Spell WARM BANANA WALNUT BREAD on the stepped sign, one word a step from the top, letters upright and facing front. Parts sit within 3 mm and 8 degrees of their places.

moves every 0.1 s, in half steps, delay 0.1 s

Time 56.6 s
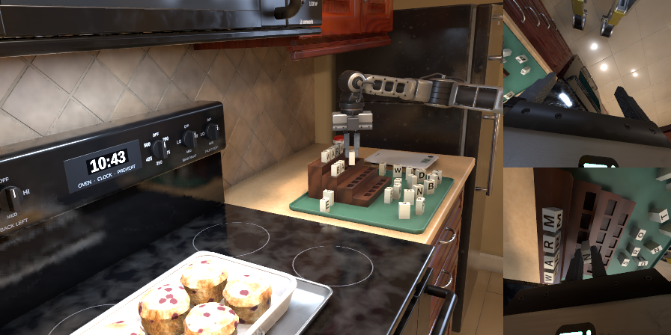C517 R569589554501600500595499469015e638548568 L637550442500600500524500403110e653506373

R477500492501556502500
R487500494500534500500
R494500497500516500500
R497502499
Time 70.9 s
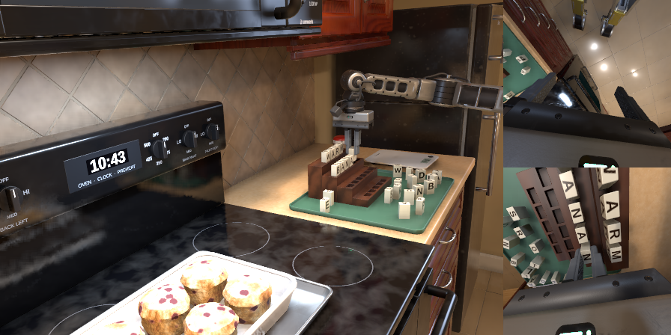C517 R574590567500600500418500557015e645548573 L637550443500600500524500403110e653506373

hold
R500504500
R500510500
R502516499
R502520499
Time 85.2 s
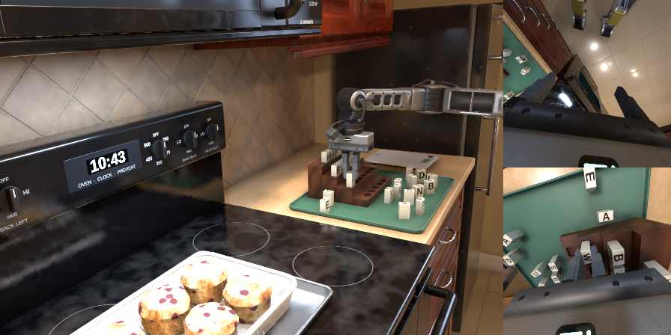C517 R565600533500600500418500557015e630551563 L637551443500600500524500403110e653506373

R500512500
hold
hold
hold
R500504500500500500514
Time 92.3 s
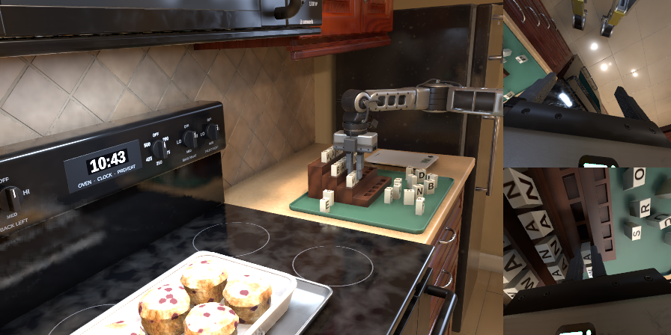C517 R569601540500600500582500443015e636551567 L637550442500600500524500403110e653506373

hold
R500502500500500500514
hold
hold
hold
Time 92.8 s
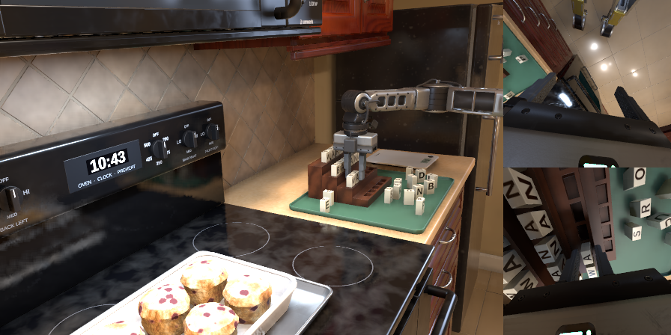C517 R569601540500600500582500443029e636551567 L637551443500600500524500403110e653506373

R500488500
R500468500
R505456501500496500500
R516458504500490500500
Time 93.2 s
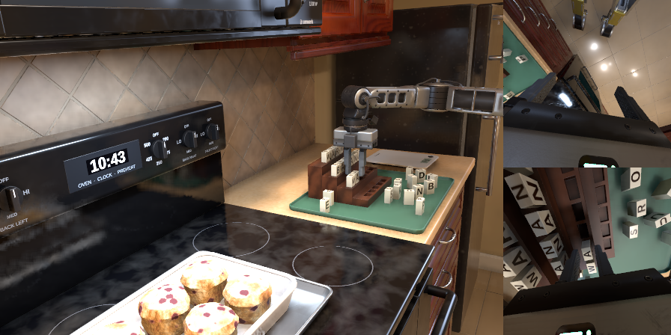C517 R570596540500600500583500444029e636550567 L637550442500600500524500403110e653506373

R536472507500480500500
R561490509500468500500
R585510516500456500500
R604532521499444498500
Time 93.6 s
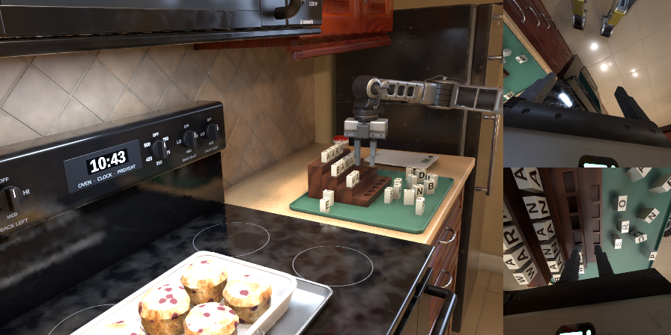C517 R582593542499600500593501463029e646550573 L637551442500600500524500403110e653506373

R614546523499438498500
R618552521500436500500
R618540521500436500500e616498526
R619520522499434498500e622500516
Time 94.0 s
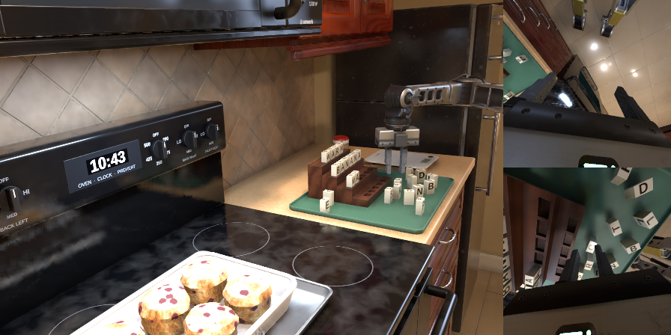C517 R607603547499600500600501509029e670550581 L637551443500600500524500403110e653506373

R609504521499440498500e615500504
R595500517501448497500e602500497
R571498512502460499500
R546498508500474500500
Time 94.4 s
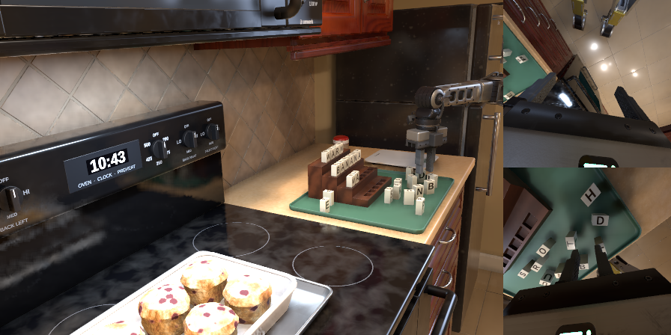C517 R627603550499600500589500546029e692550581 L637550443500600500524500403110e653506373

R524498505499486498500
R509500504
R501502502
R500504500
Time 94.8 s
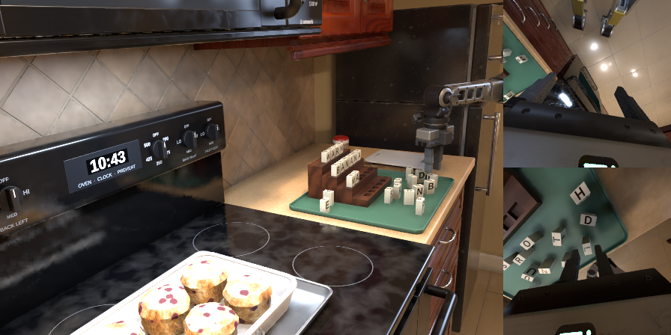C517 R630603551500600500586500552029e696550580 L637551443500600500524500403110e653506373

R500504500
hold
hold
hold
R500506500
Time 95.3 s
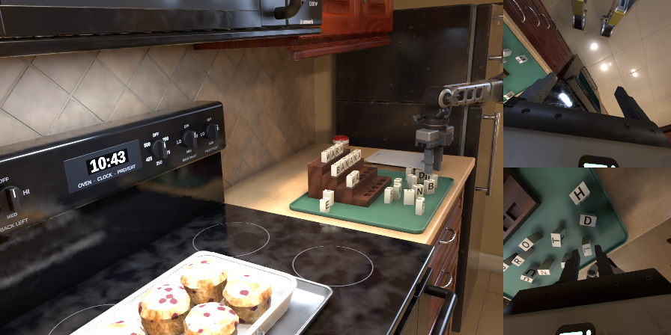C517 R630604551500600500586500551029e696550580 L637551443500600500524500403110e653506373

R500514500500502500500
R500526500
R500534500
R500528500
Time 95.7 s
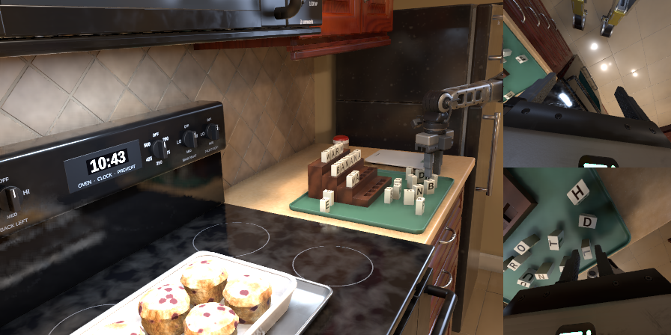C517 R630609551500600500586500551029e696549580 L637550443500600500524500403110e653506373

R500514500500502500471
hold
hold
hold
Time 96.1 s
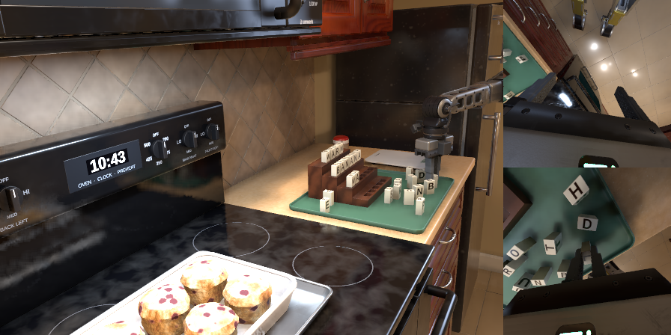C517 R630610551500600500587500550015e696549580 L637551443500600500524500403110e653506373

R500498500
R500482500
R497462499501498502500
R489448501500488500500e492510502
R478444506500476500500
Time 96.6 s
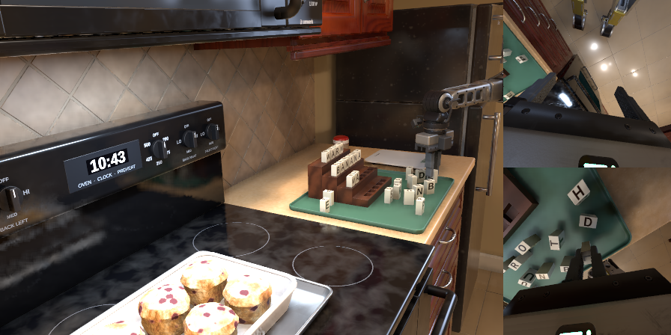C517 R629603551500600500585500553015e695550580 L637551442500600500524500403110e653506373

R456452511500454500500
R434464514500432500500
R411478514500410500500
R395488509500396500500
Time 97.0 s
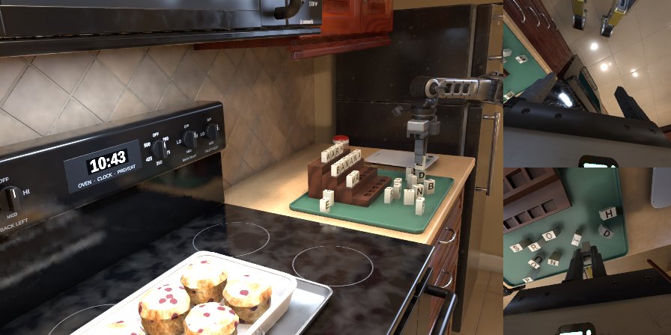C517 R616595554500600500551500586015e682550582 L637550443500600500524500403110e653506373

R388496502500388500500
R388502493501386502500
R389508483501386502500
R392508476501390502500
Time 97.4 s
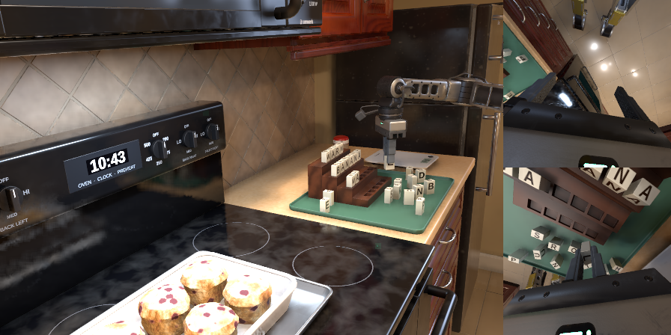C517 R593595553501600500472501596015e658550579 L637550443500600500524500403110e653506373

R406506473501402502500e412502467
R425504474501418502500e431496468 Le497498499
R447502480499442503500
R467500487499464503500
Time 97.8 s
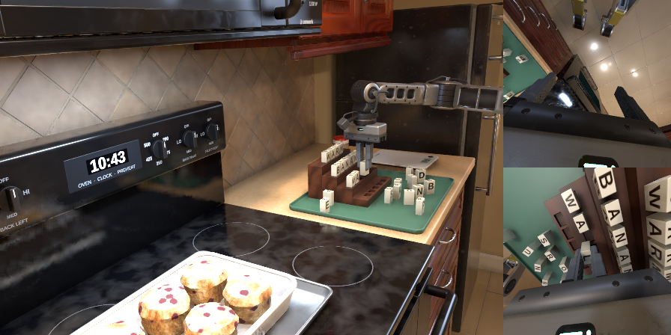C517 R576596547501600500422500563015e643550572 L637551442500600500524500403110e653506373

R485500495501484502500
R497502499
R500504500500500500500
R500506500
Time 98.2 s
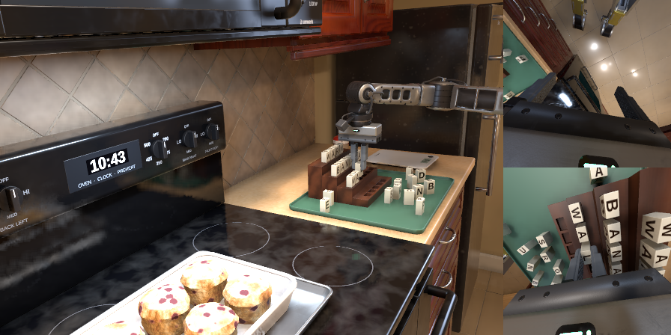C517 R574596547500600500418500557015e641551571 L637550443500600500524500403110e653506373

hold
hold
hold
R502504499
R502510499
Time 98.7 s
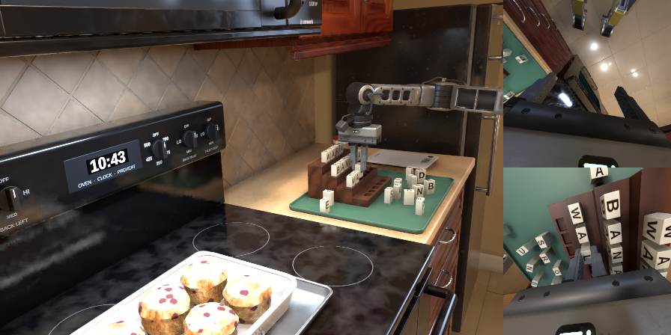C517 R574597546500600500418500557015e641551571 L637550443500600500524500403110e653506373

R500516500
R501520502
R500516500
R500510500
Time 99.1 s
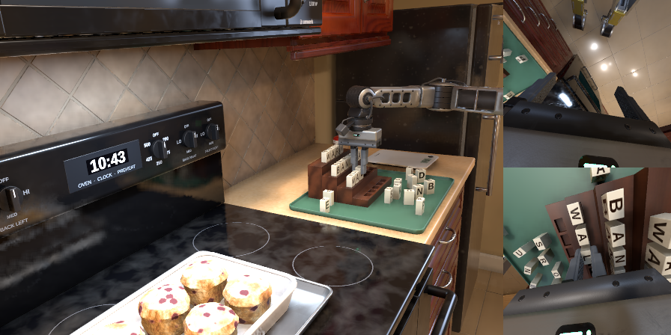C517 R574600546500600500418500557015e642551571 L637551443500600500524500403110e653506373

hold
hold
hold
R500504500500500500514
hold
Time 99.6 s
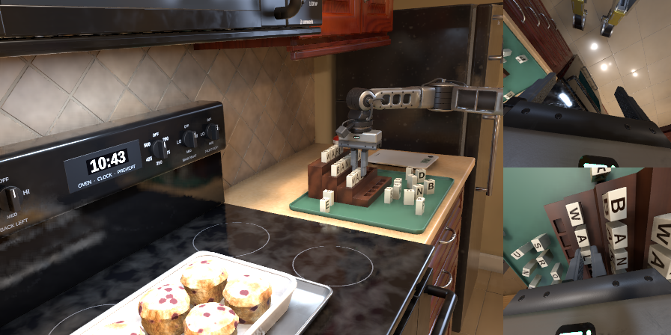C517 R574601546500600500418500557015e642551571 L637551442500600500524500403110e653506373

hold
hold
R500484500
R500460500
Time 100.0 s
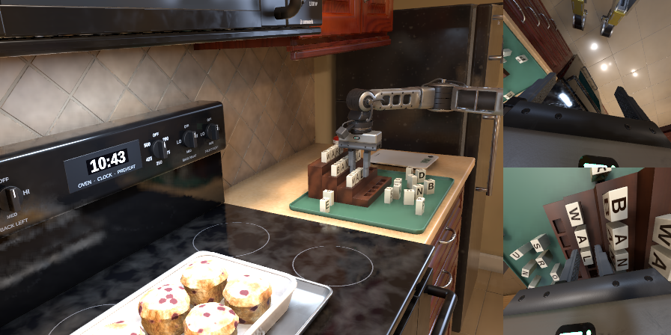C517 R574601546500600500418500557029e642551571 L637551442500600500524500403110e653506373

R509450495500504500500
R528460489500512500500
R560480475500528500500
R596496459500548500500
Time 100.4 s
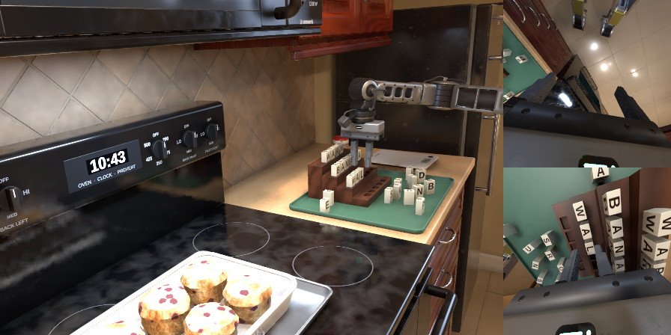C517 R578592545499600500422499563029e645550573 L637551442500600500524500403110e653506373

R622512447499560498500
R631522444499566498500
R615530451499556498500
R579534464499540498500
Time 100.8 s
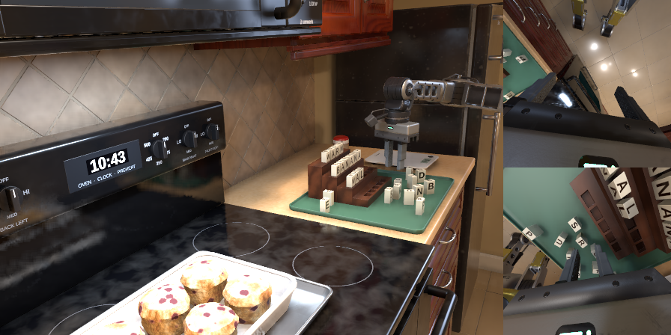C517 R603595534499600501455499589029e660549579 L637550443500600500524500403110e653506373

R544536480499522498500e522504506
R518534492e509506504
R503526498e501504502
R498514501e498500501
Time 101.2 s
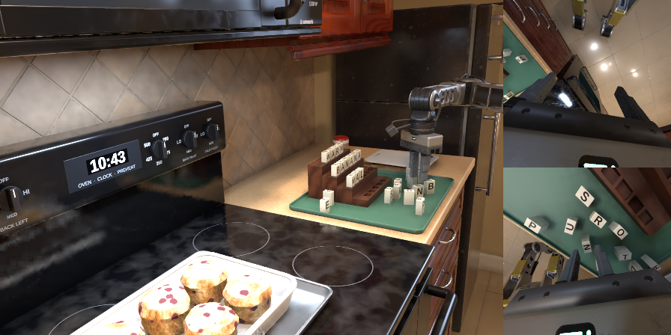C517 R612602530500600500468500595029e663550580 L637551442500600500524500403110e653506373

R500506500e498500501
R500502500e500502500
hold
hold
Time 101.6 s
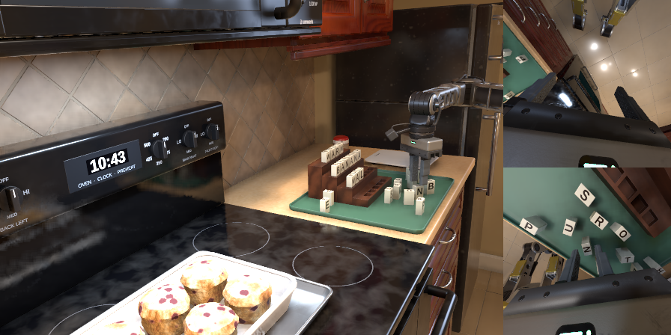C517 R611604530500600500468500595029e663550580 L637551442500600500524500403110e653506373

R500500500
R500504500
R500508500
R500518500
R500532500
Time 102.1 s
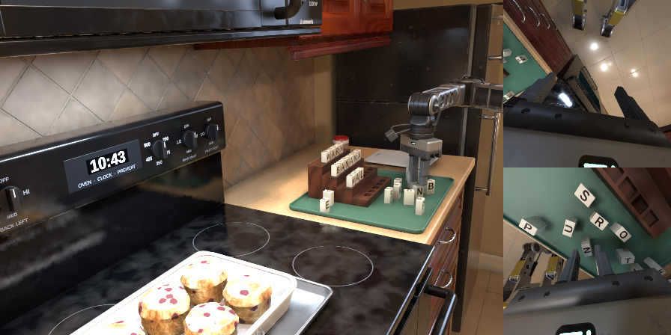C517 R611605530500600500468500595029e663550580 L637550443500600500524500403110e653506373

R500534500
R500522500
R500508500500500500471
hold
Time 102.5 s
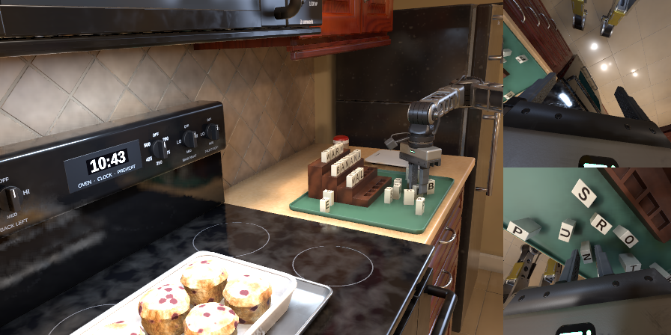C517 R611610530500600500468500595029e663551580 L637550443500600500524500403110e653506373

hold
hold
R500488500
R500464500
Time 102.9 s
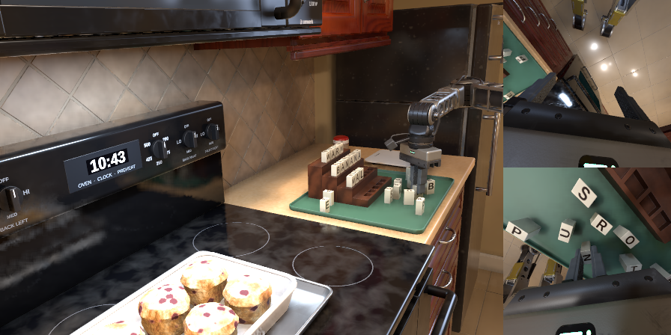C517 R611610530500600500468500595015e663551580 L637551443500600500524500403110e653506373

R495446507500496500500
R483438523500488500500
R457448550500472500500
R424464578500452500500
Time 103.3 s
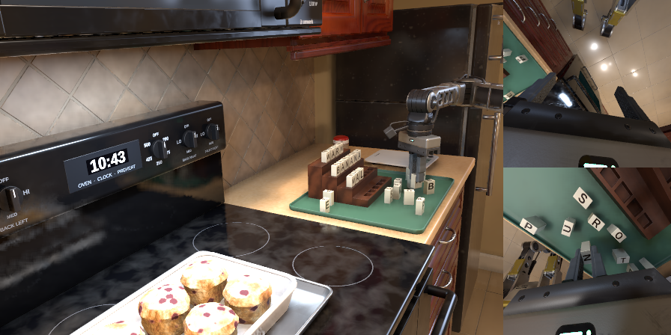C517 R609599534500600500462500592015e663550580 L637550442500600500524500403110e653506373

R399484585500440500500
R382496576500436500500
R392502557501444502500
R420504534501460502500e446498478
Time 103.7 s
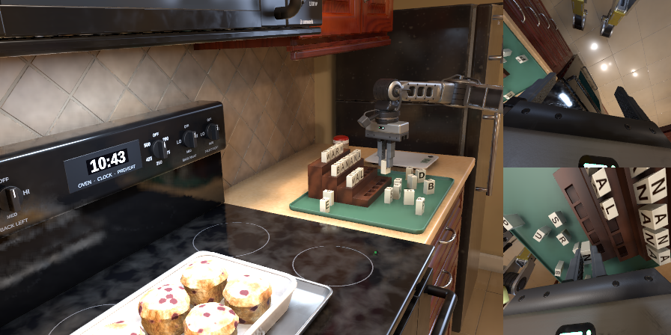C517 R587595550501600499427501568015e651551576 L637550443500600500524500403110e653506373

R456504516504478502500e469494486 Le497496499
R481502504503490501500
R494504501501498502500
R499504498
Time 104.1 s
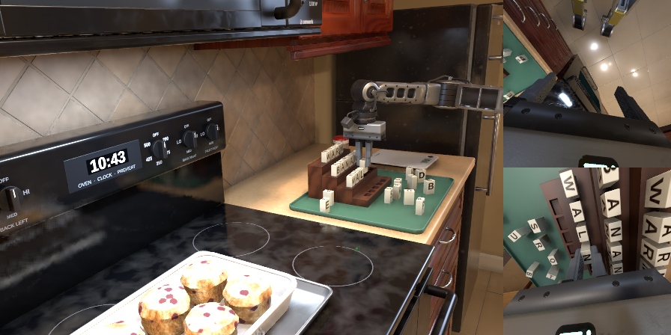C517 R579596553500600500418500557015e647550574 L637551442500600500524500403110e653506373

R502506499
hold
hold
hold
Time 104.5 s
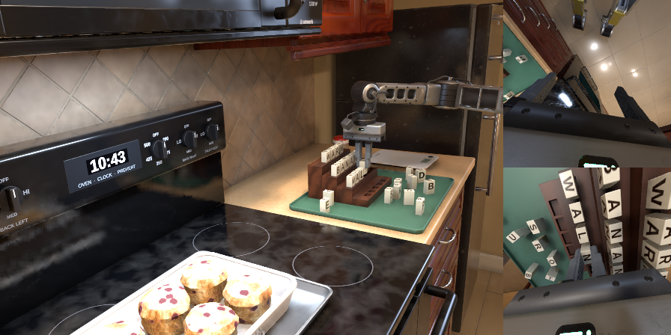C517 R579597553500600500418500557015e647550574 L637550443500600500524500403110e653506373

R500504500
R498508501
R498516501
R500520500
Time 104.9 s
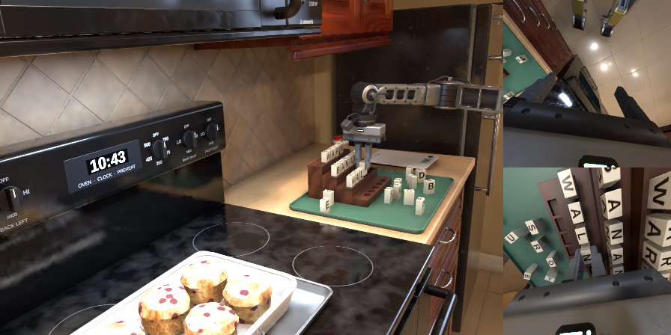C517 R579599553500600500418500557015e647551574 L637550443500600500524500403110e653506373

R500516500
R500510500
hold
hold
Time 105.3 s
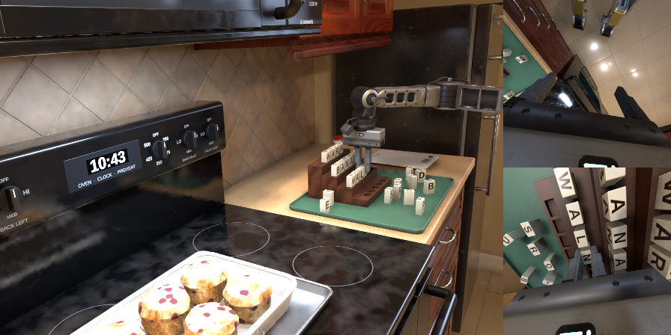C517 R579601553500600500418499557015e648551574 L637550442500600500524500403110e653506373

hold
R500502500499500498514
hold
hold
hold
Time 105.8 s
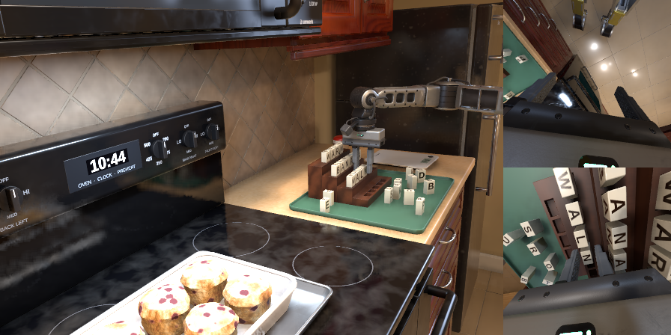C517 R579601553500600500418500557029e647551574 L637551443500600500524500403110e653506373

R500488500
R500468500
R502456496500494500500
R509460492500484500500
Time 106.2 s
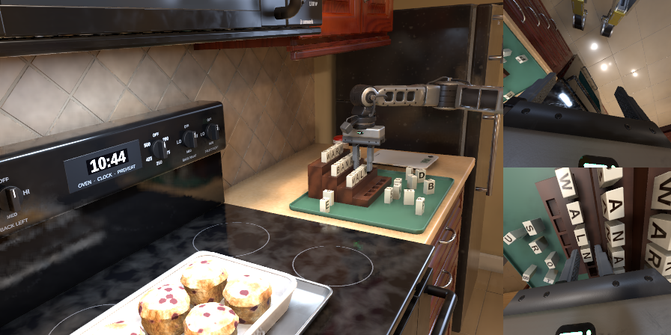C517 R579597553500600500418500557029e647550574 L637551443500600500524500403110e653506373

R520476486500468500500
R531492478500446500500
R543504466500424500500
R552510454500406500500
